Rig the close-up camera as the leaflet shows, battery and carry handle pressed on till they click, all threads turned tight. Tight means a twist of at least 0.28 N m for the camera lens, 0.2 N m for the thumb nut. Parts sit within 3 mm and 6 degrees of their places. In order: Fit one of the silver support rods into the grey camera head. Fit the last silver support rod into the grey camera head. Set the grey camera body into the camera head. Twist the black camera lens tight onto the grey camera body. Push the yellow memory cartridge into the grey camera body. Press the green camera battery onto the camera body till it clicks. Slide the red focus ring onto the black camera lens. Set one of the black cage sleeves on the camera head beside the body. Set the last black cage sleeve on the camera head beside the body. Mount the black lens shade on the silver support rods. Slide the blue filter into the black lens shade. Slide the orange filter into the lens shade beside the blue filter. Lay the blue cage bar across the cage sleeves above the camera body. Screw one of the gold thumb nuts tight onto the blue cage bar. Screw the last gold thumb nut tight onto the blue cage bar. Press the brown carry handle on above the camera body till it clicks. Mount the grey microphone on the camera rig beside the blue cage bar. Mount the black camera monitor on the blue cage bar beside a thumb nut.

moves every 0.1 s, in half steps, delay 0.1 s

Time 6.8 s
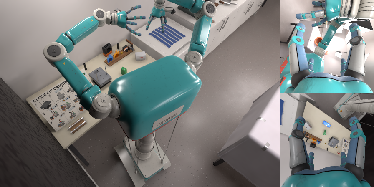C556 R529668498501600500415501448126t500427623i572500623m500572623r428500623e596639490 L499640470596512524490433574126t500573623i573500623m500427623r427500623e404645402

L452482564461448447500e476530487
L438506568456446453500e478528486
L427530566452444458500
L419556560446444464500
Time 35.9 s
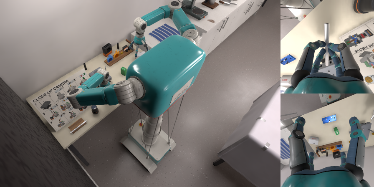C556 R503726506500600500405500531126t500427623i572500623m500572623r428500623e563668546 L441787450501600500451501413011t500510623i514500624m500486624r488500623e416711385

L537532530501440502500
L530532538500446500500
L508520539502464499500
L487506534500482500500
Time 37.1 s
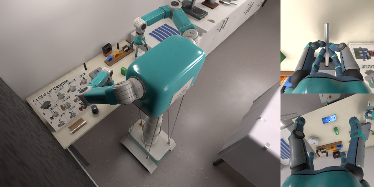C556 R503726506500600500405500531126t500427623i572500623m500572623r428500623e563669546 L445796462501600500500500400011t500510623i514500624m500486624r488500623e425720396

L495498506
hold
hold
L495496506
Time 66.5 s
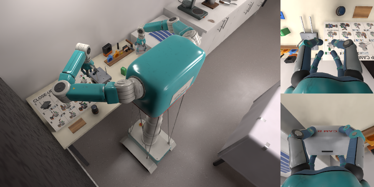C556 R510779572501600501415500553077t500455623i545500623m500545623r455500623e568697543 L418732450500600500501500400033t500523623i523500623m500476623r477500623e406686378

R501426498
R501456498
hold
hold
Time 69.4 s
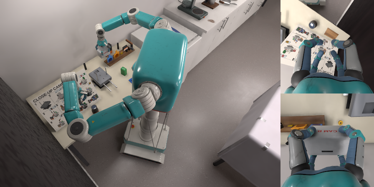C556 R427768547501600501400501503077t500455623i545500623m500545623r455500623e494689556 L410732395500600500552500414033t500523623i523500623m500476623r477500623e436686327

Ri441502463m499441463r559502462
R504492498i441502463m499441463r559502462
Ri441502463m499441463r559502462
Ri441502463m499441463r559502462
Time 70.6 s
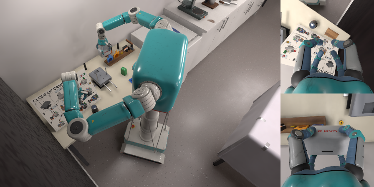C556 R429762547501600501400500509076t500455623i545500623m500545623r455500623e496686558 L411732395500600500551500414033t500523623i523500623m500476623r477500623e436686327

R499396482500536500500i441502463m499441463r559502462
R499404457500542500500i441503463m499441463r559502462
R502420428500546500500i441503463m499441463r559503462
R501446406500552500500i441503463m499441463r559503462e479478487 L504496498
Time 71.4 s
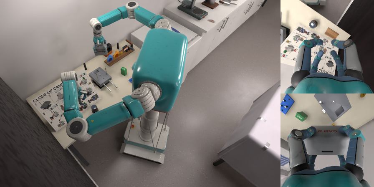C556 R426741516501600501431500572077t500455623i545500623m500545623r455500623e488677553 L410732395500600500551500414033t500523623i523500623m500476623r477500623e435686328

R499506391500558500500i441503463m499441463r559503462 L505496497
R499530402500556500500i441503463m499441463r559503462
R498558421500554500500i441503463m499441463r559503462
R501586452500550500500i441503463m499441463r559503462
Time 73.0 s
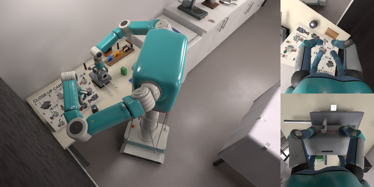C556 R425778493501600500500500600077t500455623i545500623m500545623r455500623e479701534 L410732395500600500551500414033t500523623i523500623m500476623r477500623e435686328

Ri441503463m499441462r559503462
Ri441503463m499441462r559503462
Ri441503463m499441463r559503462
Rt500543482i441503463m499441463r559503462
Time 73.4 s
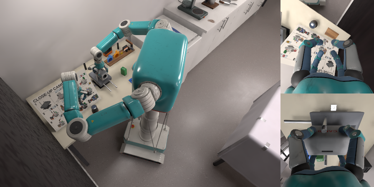C556 R425778493501600500500500600077t500455623i545500623m500545623r455500623e479701534 L410732395500600500551500414033t500523623i523500623m500476623r477500623e435686328

Ri441503463m499441463r559503462
R503496501501500502500i441503463m499441463r559503462
R503502501503500501500i441503463m499441463r559503462
R503510501503500501500i441503463m499441463r559503462
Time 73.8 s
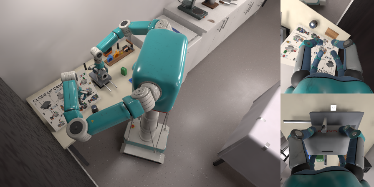C556 R425779493500600500500500600077t500455623i545500623m500545623r455500623e479701534 L410732395500600500551500414033t500523623i523500623m500476623r477500623e435686328

R502512499i441503463m499441463r559503462
R502508499i441503463m499441463r559503462
R502500499i441503463m499441462r559503462
Ri441503464m499441463r559503462
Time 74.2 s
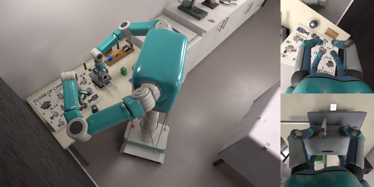C556 R425782493500600501500499600076t500455623i545500623m500545623r455500623e479702533 L410732395500600500551500414033t500523623i523500623m500476623r477500623e435686328

Ri441503464m499441463r559503462
Ri441503464m499441463r559503462
R502494499i441503464m499441463r559503462
R502498499i441503464m499441463r559503462
Ri441503464m499441463r559503462
R502496499i441503464m499441463r559503462
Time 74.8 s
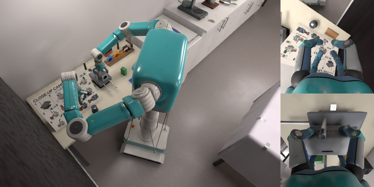C556 R425782493500600501500499600076t500455623i545500623m500545623r455500623e479703533 L410732395500600500551500414033t500523623i523500623m500476623r477500623e435686328

Ri441504464m499441463r559503462
Ri441504464m499441463r559503462
Ri441504464m499441463r559503462
Rt500513499i463503490m499462489r537503489
Rt500476498i510501501m500508501r491501501
Rt500472495i525500496m500526496r474500496
Rt500470493i526500495m500526496r474500496
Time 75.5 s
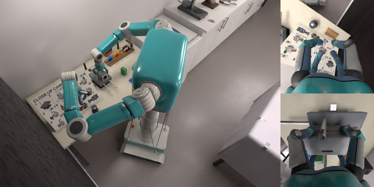C556 R425782493500600501500499600082t500451623i547500623m500546623r454500623e479703533 L410732395500600500551500414033t500523623i523500623m500476623r477500623e435686328

R502502499502500499500t500495499m500522495r480500496
Rt500511504i499500501m500500501r500500501
Rt500515504i490500503m500491502r509500502
Rt500510502i488500503m500488503r511500502
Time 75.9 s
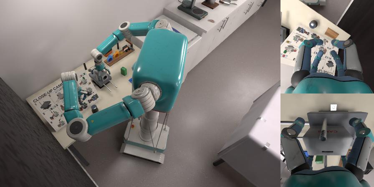C556 R425783493501600502500498600125t500431621i570500620m500570620r431500621e479703532 L410732395500600500551500414033t500523623i523500623m500476623r477500623e435686328

Rt500505501i492500502
Rr504500501
hold
hold
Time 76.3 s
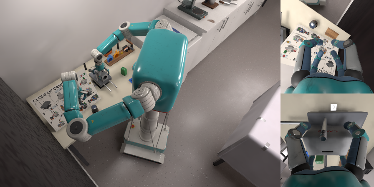C556 R425783493501600502500498600104t500442623i559500623m500559623r441500623e479703532 L410732395500600500551500414033t500523623i523500623m500476623r477500623e435686328

hold
R503476501 L506524515500508500500t500507500i507500500m500494500r493500500
R502456499 L512554530500520500500t500515500i514500500m500486500r486500500
R501444497 L517576543500532500500t500513500r487500500
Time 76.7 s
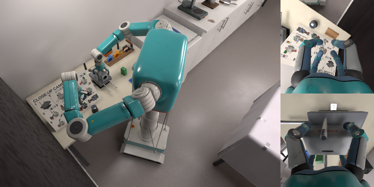C556 R426781493501600502500498600103t500442623i558500623m500559623r442500623e479702533 L410734396500600500549500413036t500525623i524500623m500475623r475500623e435687328

R504442500500498500500e495466516 L517584548500542500500i509500500
R508434507500488500500 L517590548500548500500
R516424516500476500500 L517590548501552502500
R524416528498462501500 L517592548503552501500
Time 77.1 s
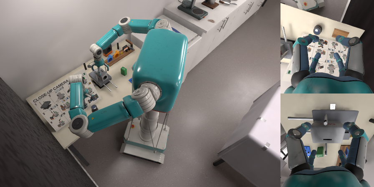C556 R426769493500600502496498600103t500442623i558500623m500558623r442500623e479695537 L413752406500600500523500403061t500538623i537500623m500463623r463500623e434696337

R534412536498450501500 L518592545502550499500
R537412541498444501500 L515592540500546500500
R538414543499442498500 L514590533501538502500
R539416545499446498500e540444547 L509576520501524502500
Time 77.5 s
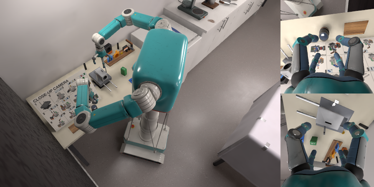C556 R433749502499600501458499591103t500442623i558500623m500558623r442500623e487682551 L417775417500600500482500402062t500538623i538500623m500462623r463500623e436708349

R539420542499450498500e542444543 L505558509501512502500
R535432538499462498500 L503532501
R527448528499476498500
R515470515500488500500
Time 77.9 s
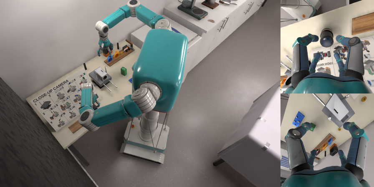C556 R440735510500600500433500574103t500442623i558500623m500558623r442500623e493673557 L418786419500600501474501403062t500538623i538500623m500462623r463500623e438712352

hold
hold
R500498500
hold
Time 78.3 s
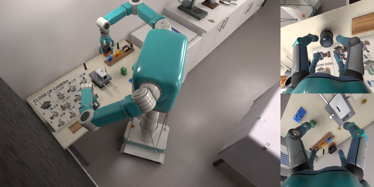C556 R441732511500600500429500571103t500442623i558500623m500558623r442500623e496671559 L418786419500600501474501403062t500538623i538500623m500462623r463500623e438712352

hold
L503512501499500498500
L505526502
L506532503
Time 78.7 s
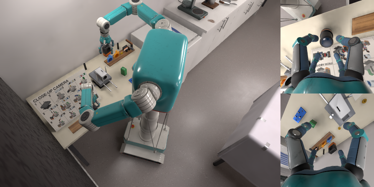C556 R441732512500600500429500571103t500442623i558500623m500558623r442500623e496671559 L418787419500600501475501403062t500538623i538500623m500462623r463500623e438712352

L504530503
L502528499
L502526499
L503514501
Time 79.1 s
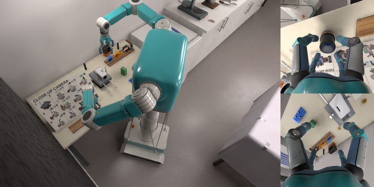C556 R441732512500600500429500571103t500442623i558500623m500558623r442500623e496671559 L418794419501600500475501403062t500538623i538500623m500462623r463500623e440716354

hold
L502498499
hold
Lt500496500i496500500m500505500r504500500
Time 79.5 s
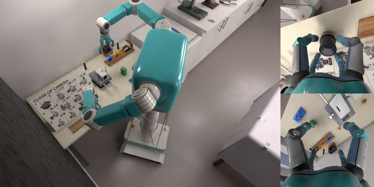C556 R441732512500600500429500571103t500442623i558500623m500558623r442500623e496671559 L418796419501600500474501403062t500538623i538500623m500462623r463500623e441717355

Lt500495500i495500500r505500500
Lt500495500i495500500m500506500r505500500
Lt500495500i495500500m500506500r505500500
Lt500495500i495500500m500506500r505500500
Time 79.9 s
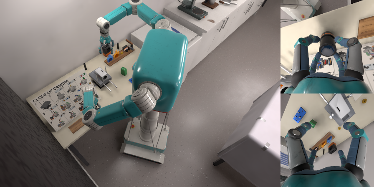C556 R441732512500600500429500571103t500442623i558500623m500558623r442500623e496671559 L418796419501600500475501403053t500533623i534500623m500467623r467500623e441717355

Lt500495500i495500500m500506500r505500500
Lt500495500i495500500m500506500r505500500
Lt500497500i495500500m500506500r505500500
Lt500500499i495500500m500501500r501500500
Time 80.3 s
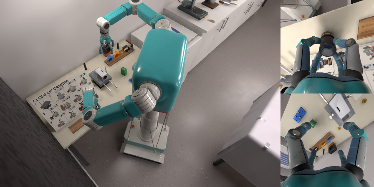C556 R441732512500600500429500571103t500442623i558500623m500558623r442500623e496671559 L418796419500600500475501403041t500528623i528500623m500473624r471500623e441717355

Lt500498499i499500500m500503499r502500499
Lt500480492i476500488m500526487r526500488
Lt500466480i458500468m500544466r544500468
Lt500463474i454500459m500547457r548500459
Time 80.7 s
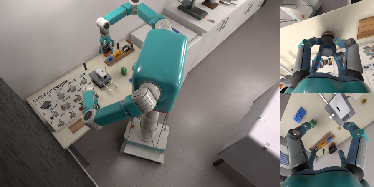C556 R441732512500600500429500571103t500442623i558500623m500558623r442500623e496671559 L418796419500600500475501403038t500527623i525500623m500475623r473500623e441717355

Lt500468480i459500470m500543467r542500469
Lt500469481i461500472m500542469r541500470
hold
hold
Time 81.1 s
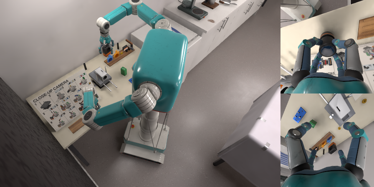C556 R441732512500600500429500571103t500442623i558500623m500558623r442500623e496671559 L418796419501600500475501403036t500526622i524500622m500476623r474500623e441717355

hold
hold
L500494500
hold
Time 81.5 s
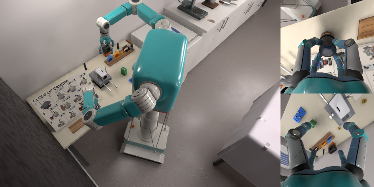C556 R441732512500600500429500571103t500442623i558500623m500558623r442500623e496671559 L418796419501600500475501403036t500526622i524500622m500476623r474500623e441717355

hold
hold
L503474501
L503452501
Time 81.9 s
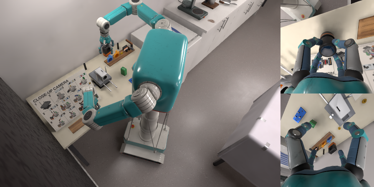C556 R441732512500600500429500571103t500442623i558500623m500558623r442500623e496671559 L418796419501600500475501403036t500526622i524500622m500476623r474500623e441717355

L502432499e481466483
L502420499t500467480i459500469m500544466r543500467e479460482
L502412499t500464475i456500462m500546459r546500460e480458481
L503414501t500462471i453500456m500548453r548500454
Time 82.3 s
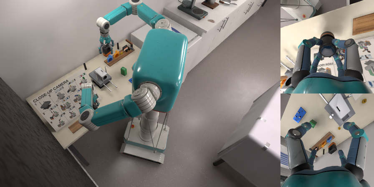C556 R441732512500600500429500571103t500442623i558500623m500558623r442500623e496671559 L418784419500600501474501403036t500525623i524500622m500476623r474500623e437711352

L503428501t500461469i452500453m500549450r549500451
L502446499
L502468499
hold
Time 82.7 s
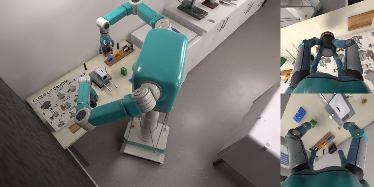C556 R441732512500600500429500571103t500442623i558500623m500558623r442500623e496671559 L418769419500600500474501403036t500525622i524500622m500476623r474500622e434704349

hold
hold
hold
hold
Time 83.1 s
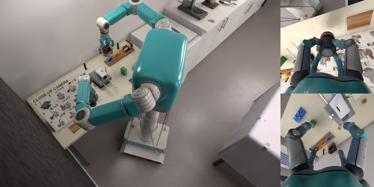C556 R441732512500600500429500571103t500442623i558500623m500558623r442500623e496671559 L418768419500600500474501403036t500525622i524500622m500476623r474500622e434703349

L502498499
hold
hold
hold
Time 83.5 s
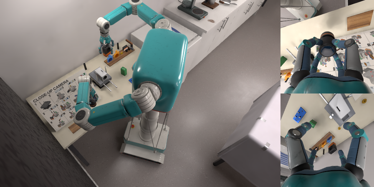C556 R441732512500600500429500571103t500442623i558500623m500558623r442500623e496671559 L418768419501600500474501403036t500525622i524500622m500476623r474500622e434703349

L503496501 B500500503
B499500512
B499500527
L504496495 B498501542
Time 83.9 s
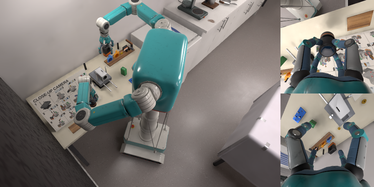C556 R440732511500600500429500570103t500442623i558500623m500558623r442500623e494671559 L418768418501600500475501403036t500525622i524500622m500476623r474500622e435703348

B498502552
R499498498 L501496497 B497504561
B497505569
R499498498 L500496500500498500500 B497507576
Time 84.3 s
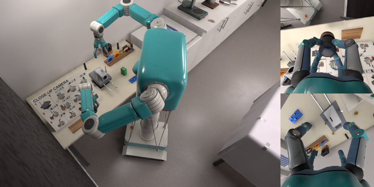C556 R431732498500600500419500559103t500442623i558500623m500558623r442500623e477671554 L422768403500600500489501401036t500525622i524500622m500476623r474500622e448703337

B497510577
B497512575
L500496500 B498515572
B498517564
